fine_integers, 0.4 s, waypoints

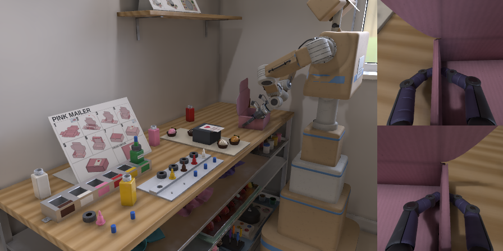R 478 -125 23, 74 13 -66, 18 -98 1, 4, tips 0 -6 145, 0 15 146. L 439 88 25, 73 15 -66, 20 -98 -1, 4, tips 0 8 142, 0 -13 144. Base. Camera -286 1677 578, 56 -77 -31, -81 -58 -1
47767,-12476,2320,-27915,-2593,-12567,386,0,-592,14510,0,1454,14585,43887,8841,2460,-27744,-2747,-12439,424,0,766,14184,0,-1318,14372,0,0,0

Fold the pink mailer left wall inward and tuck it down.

47650,-12272,1915,-27785,-2669,-12690,0,0,229,14111,0,-625,13599,43724,8724,860,-27776,-2685,-12654,114,0,612,14073,0,88,13857,22,-45,0
